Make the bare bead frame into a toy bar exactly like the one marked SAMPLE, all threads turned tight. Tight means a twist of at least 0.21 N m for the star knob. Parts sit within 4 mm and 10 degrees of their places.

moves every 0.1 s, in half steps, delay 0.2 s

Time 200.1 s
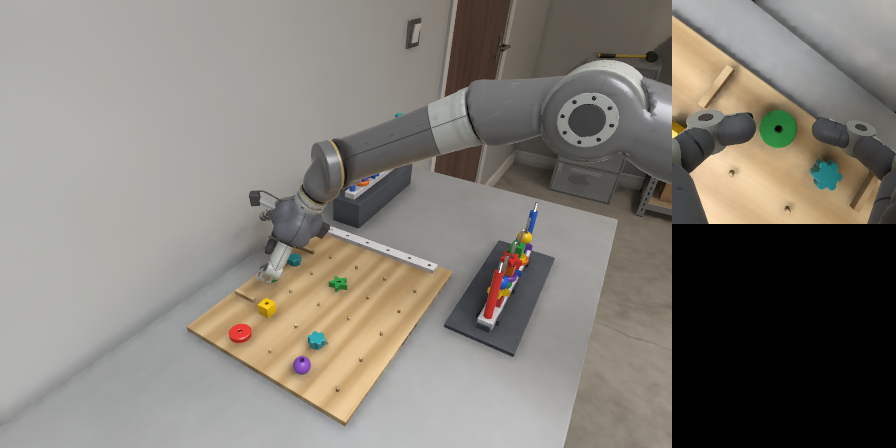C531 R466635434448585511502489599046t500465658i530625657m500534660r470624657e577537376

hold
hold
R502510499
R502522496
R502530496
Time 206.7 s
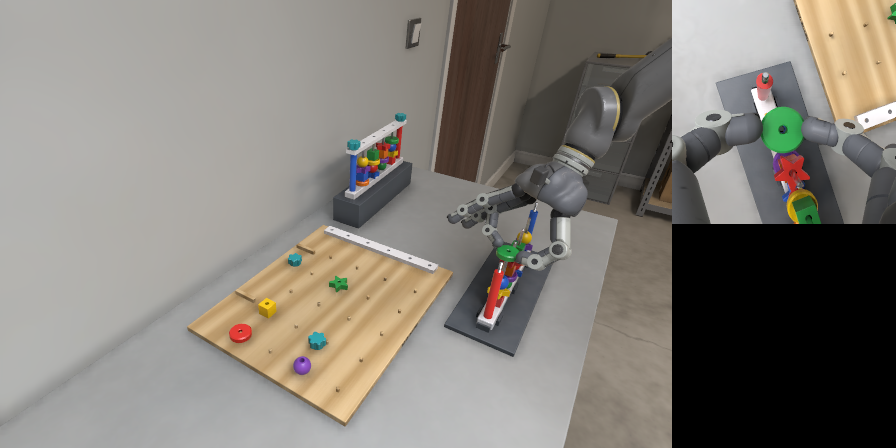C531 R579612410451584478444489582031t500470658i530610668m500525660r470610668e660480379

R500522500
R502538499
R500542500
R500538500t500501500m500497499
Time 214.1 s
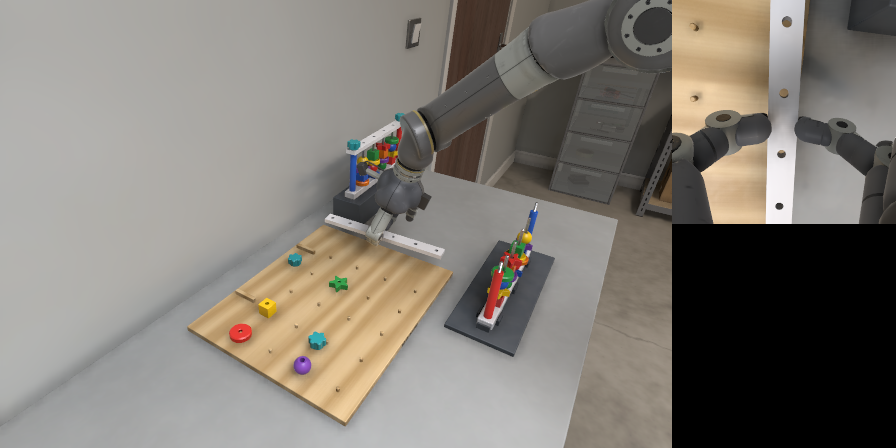C531 R529632460479595523549490586018t500477658i530609669m500519660r470602673e591510378

R531470484499472498500t500507497m500490496
R532472485499472498500i500497502r500498501
R533474484498474501500i500497501m500490495
R533476484498474501500
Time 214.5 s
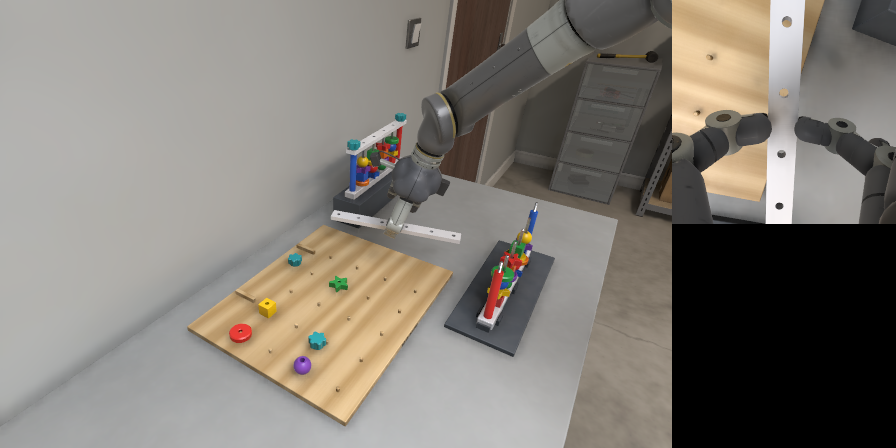C531 R536624456475595518530490595018t500478658i530605672m500519660r470595676e601501379

R532478485499472498500
R531482484499472498500i500496502
R532482483497474500500i500494503
R533482484497474500500
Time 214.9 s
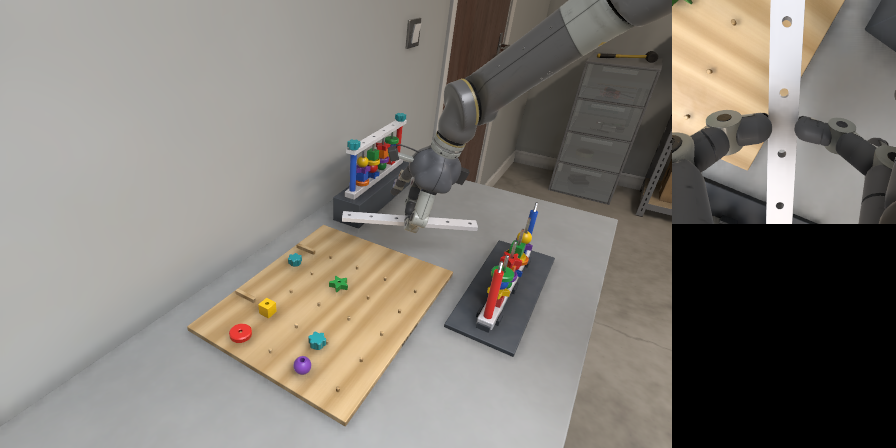C531 R542620453471595513512490599018t500478658i530602673m500519660r470595676e611495381

R533482484500472500500
R533484484500472500500i500497501
R533482484499474498500e542488508
R533484484497474500500e539490508
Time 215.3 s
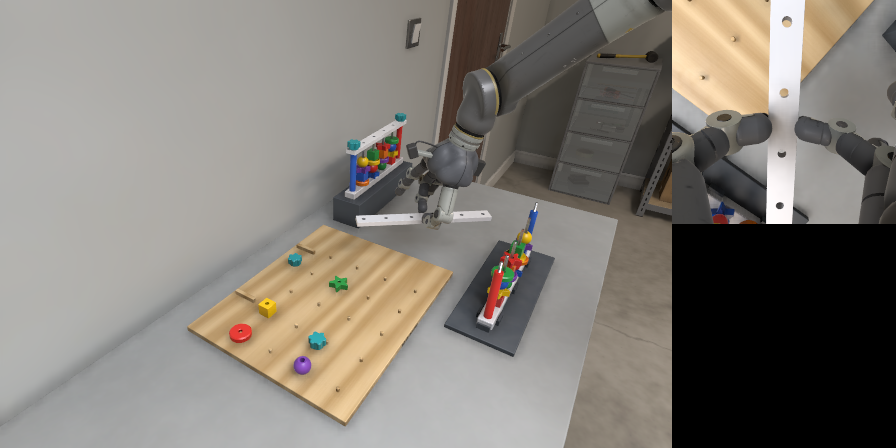C531 R549616449470595507491490599018t500478658i530597676m500519660r470595676e619490382

R533486484498472501500
R533486484500472500500
R533486484499474498500
R535486483499474498500
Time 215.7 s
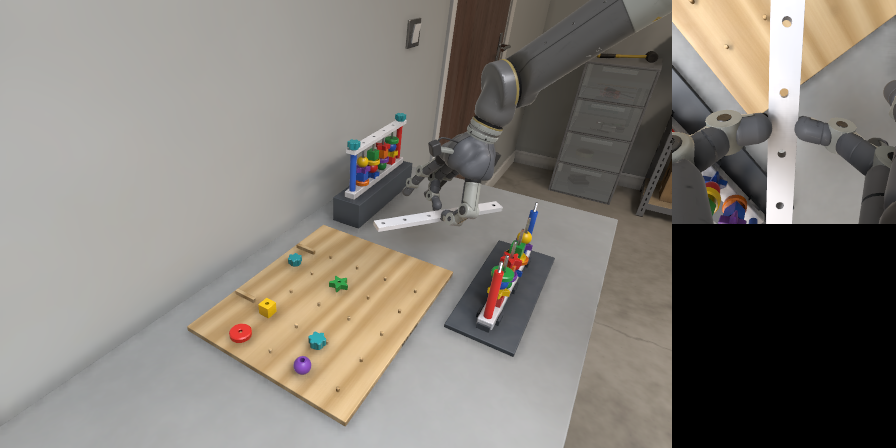C531 R557612445469595499467490594018t500478658i530594677m500519660r470595676e628487383

R537488482498472501500
R537488482498472501500
R537488482499474498500
R537488482499474498500
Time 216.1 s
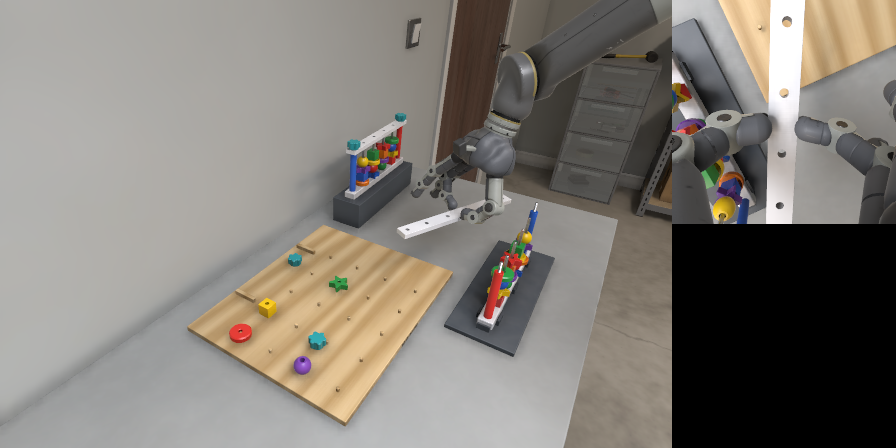C531 R565609441470595493448490585018t500478658i530594677m500519660r470595676e635485382

R538488481500472500500
R542490480500472500500
R544490478499474498500
R540492479499476498500
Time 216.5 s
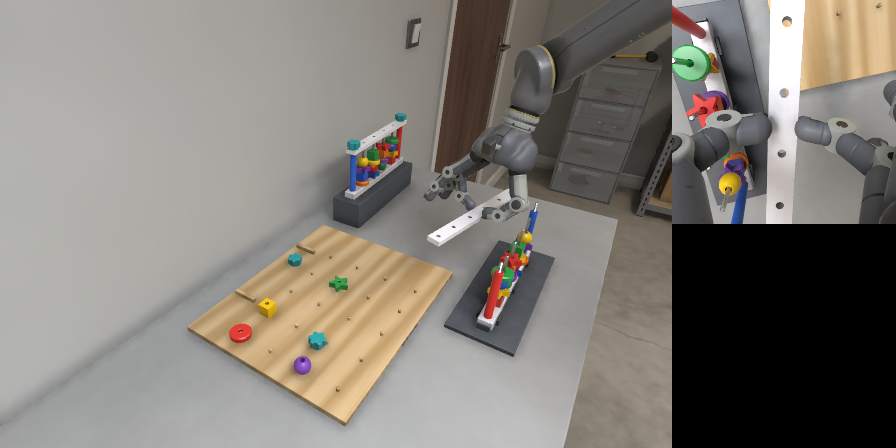C531 R574606437472595487432490572018t500478658i530594677m500519660r470595676e640483381

R535496480497480500500
R530502487499488498500
R523504490500494500500
R512504493
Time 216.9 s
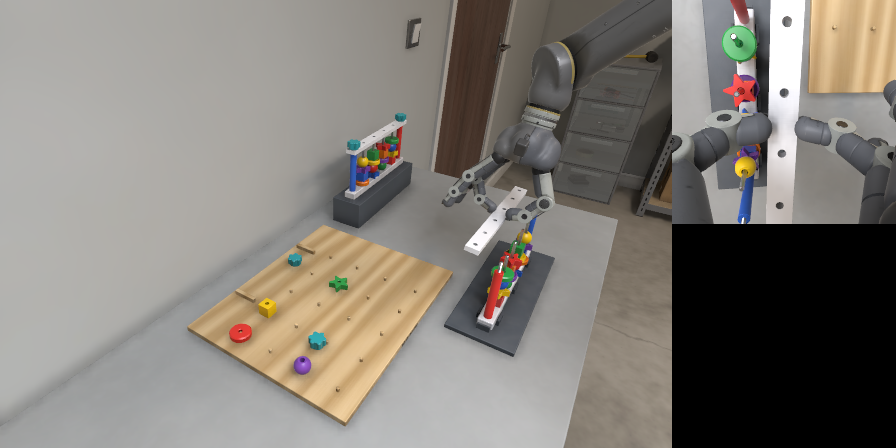C531 R583605432475595482419490558018t500478658i530594677m500519660r470595676e645480379

hold
R500500500499500498500
hold
hold
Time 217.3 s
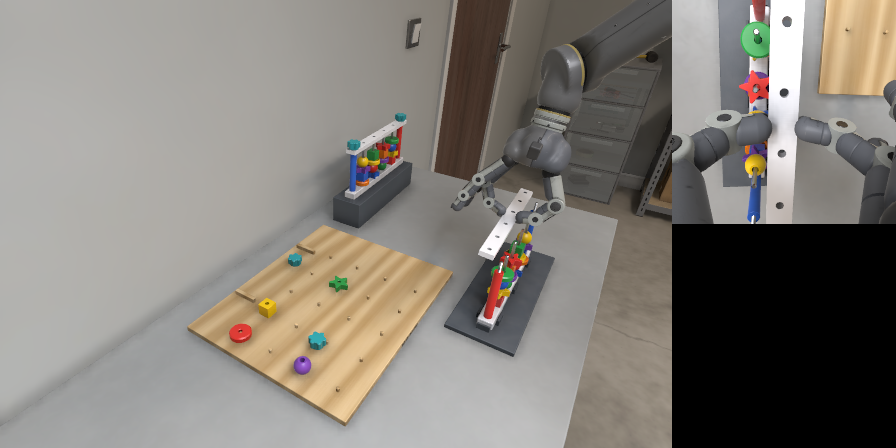C531 R586605431475595481418490556018t500478658i530594677m500519660r470595676e646480379

R508498497499500498500
R515498491499502496500
R520500487499502496500
R522504486499500496500
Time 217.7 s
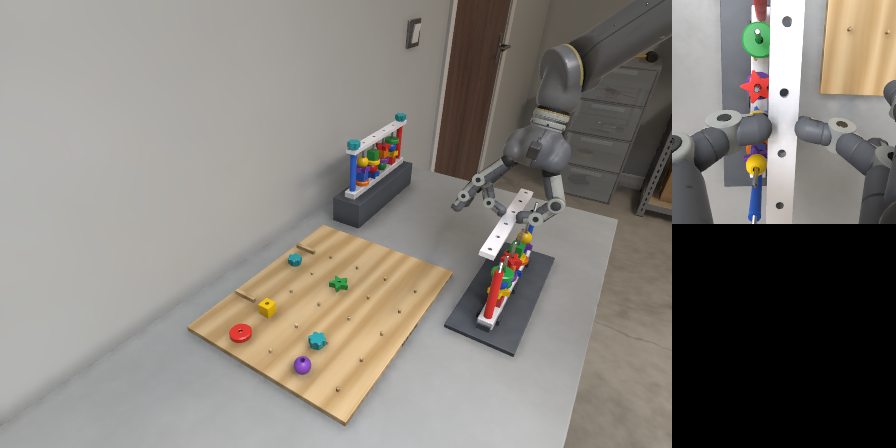C531 R587605431477595480418491556018t500478658i530594677m500519660r470595676e646480379

R518506491
R511508494
R505510496
R502510499
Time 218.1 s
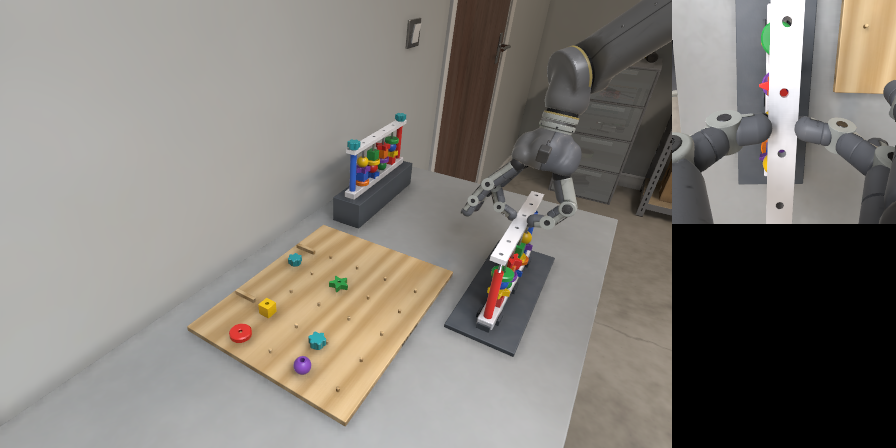C531 R591606428479596480418494557018t500478658i530594677m500519660r470595676e647478377

R500508500
R500506500
R500504500
hold
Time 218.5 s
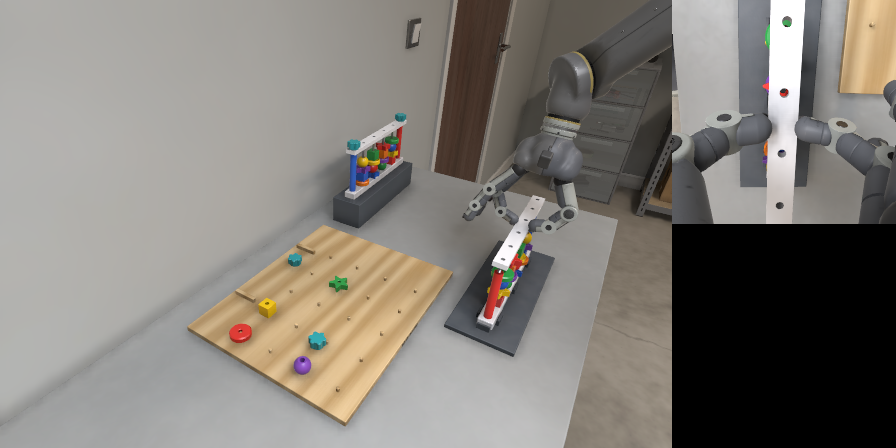C531 R592608428479596480418494557018t500478658i530594677m500519660r470595676e647479377

hold
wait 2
R500506500
R500514500
R500516500
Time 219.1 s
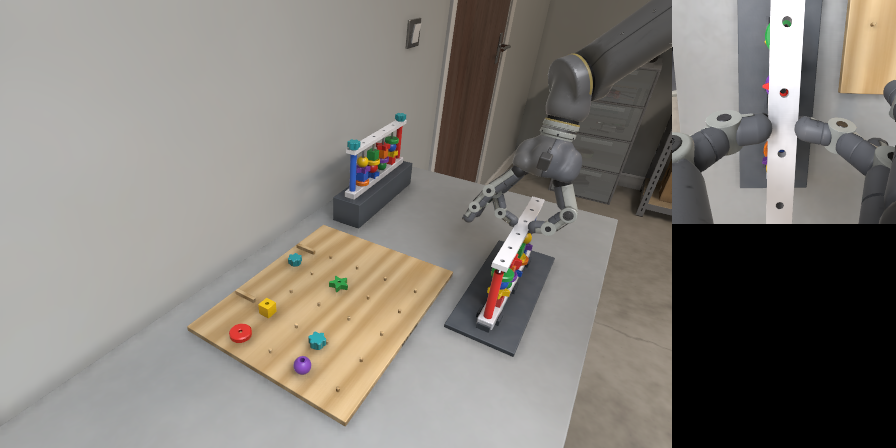C531 R592609428479596480418494557018t500478658i530594677m500519660r470595676e647479378

R500514500t500505498m500492496
R500510500t500502499m500497499
Rt500499500m500501500
Rt500498500m500502500
